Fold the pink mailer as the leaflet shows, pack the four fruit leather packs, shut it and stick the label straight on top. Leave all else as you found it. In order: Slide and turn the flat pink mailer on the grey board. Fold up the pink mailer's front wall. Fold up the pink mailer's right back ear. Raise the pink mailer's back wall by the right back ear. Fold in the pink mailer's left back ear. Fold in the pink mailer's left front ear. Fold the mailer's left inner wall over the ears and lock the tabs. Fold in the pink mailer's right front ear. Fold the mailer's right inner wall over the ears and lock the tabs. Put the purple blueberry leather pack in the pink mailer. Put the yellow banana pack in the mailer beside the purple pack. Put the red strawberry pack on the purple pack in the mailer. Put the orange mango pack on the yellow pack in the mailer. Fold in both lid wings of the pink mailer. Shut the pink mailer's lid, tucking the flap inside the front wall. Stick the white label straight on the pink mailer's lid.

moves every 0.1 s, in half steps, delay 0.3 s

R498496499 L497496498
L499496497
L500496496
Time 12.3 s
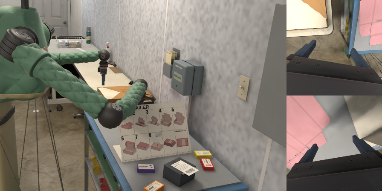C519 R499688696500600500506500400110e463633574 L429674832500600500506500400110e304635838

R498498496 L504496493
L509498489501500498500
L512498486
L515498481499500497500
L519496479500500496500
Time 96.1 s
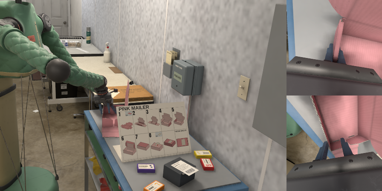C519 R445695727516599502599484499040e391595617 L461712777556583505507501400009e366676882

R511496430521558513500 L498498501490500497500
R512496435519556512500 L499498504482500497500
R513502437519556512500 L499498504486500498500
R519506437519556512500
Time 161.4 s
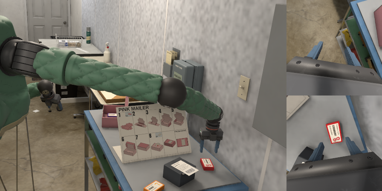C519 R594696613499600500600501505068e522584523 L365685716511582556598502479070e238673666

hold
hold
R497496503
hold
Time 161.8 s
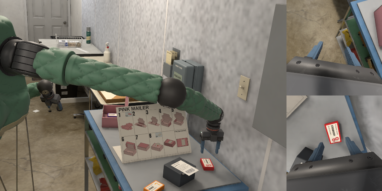C519 R594695613500600501600500505068e522584522 L365685716511582557598502479070e238673666

R497494501
hold
hold
R496528499500500500510
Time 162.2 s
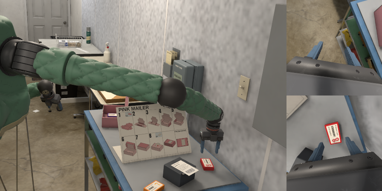C519 R594695614500600500600500505068e522584523 L365685716511582557598502479070e239673666

R498560499e501532549
R497568501
R499558502
R496550499
R494538498
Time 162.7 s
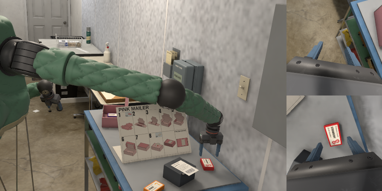C519 R593702614500600500600500505078e522587526 L365685716511582557598502479070e238673666

R497518497
R496502499
hold
hold
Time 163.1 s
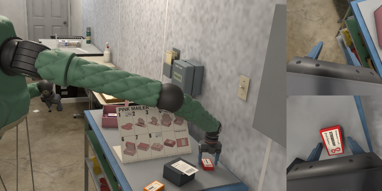C519 R594715614500600500600500505078e522593531 L365685716511582557598502479070e238673666

hold
hold
hold
hold
R497494497
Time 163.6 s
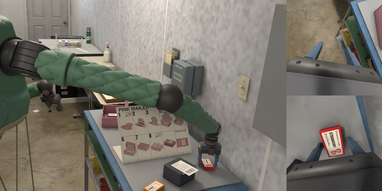C519 R594715614500600500600500505078e522593532 L365685716511582557598502479070e238673666

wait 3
R498496499500500500460
R498496499500500500460
R496494499500500500460
R496494499500500500460
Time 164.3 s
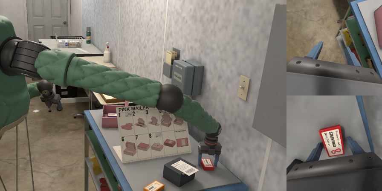C519 R594715614500600500600500505078e522593531 L365685716511582557598502479070e238673666

R498494499500500500460
R498496499500500500490
R498470499500500500490
R496426499500500500490
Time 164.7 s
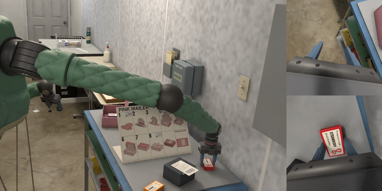C519 R594715613500600500600500505053e522593531 L365685716511582557598502479070e238673666

R489396501e506460477
R478386503e505458472
R460394512e500464473
R441408519
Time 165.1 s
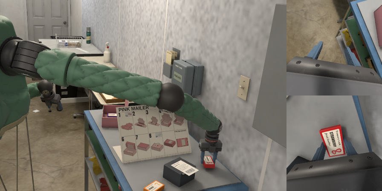C519 R594706614500600500600500504053e522587526 L365685716511582556598502479070e238673666

R431418524
R426420526
R426418526
R424418526
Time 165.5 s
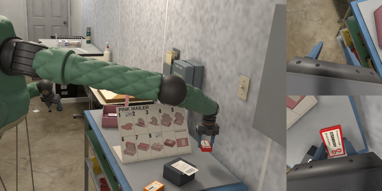C519 R584684617500600500600500505053e522579516 L365685716511582557598502479070e238672666

R426420526
R424420526
R426420526
R424420526
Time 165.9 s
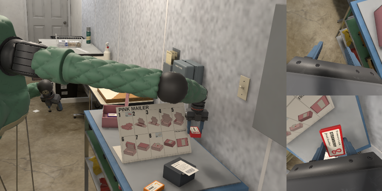C519 R568667623500600500600500505053e521574509 L365685716511582557598502479070e238672666

R424418526
R426418526
R424418528e506488519
R422420527
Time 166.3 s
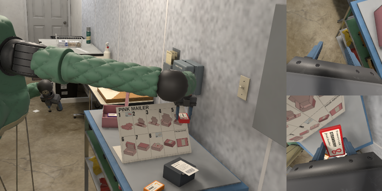C519 R552651628500600500600500505053e520571507 L365685716511582557598502479070e239672666

R423428536500498500500
R420442545
R417458559
R418476570
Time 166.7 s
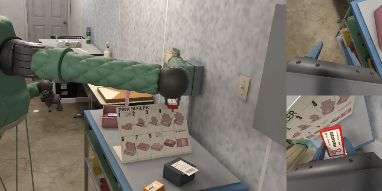C519 R537634634500600501600500505053e521569509 L365685716511582557598502479070e239673666

R418488576e514502591
R423494576
R425494574
R421496575
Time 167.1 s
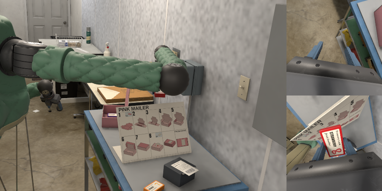C519 R521627646500600500600500505053e523570519 L365685716511582557598502479070e239673666

R423496574
R420496579e497508604
R422496578e493506605
R422496578e489506606 Le509504505
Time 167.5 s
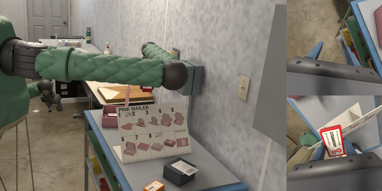C519 R503627665500600500600500505053e525571543 L365685716511582557598502479070e239673666

R424500578e484512606
R425502581e481512610 Le509506505
R432516579e475514610
R444536576500498500500e474522599
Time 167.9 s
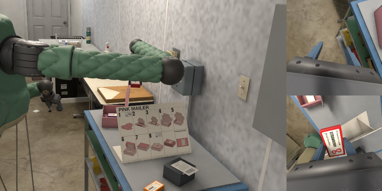C519 R487627683500600500600500505053e523572564 L365685716511582557598502479070e239672666

R456546578 Le509500505
R467564575
R471568575
R475574570
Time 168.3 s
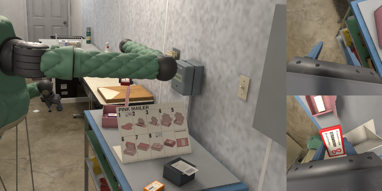C519 R475631698500600500600500506053e519574579 L365685716511582557598502479070e239673667

R474572572
R474570572
R474574574
R476570572
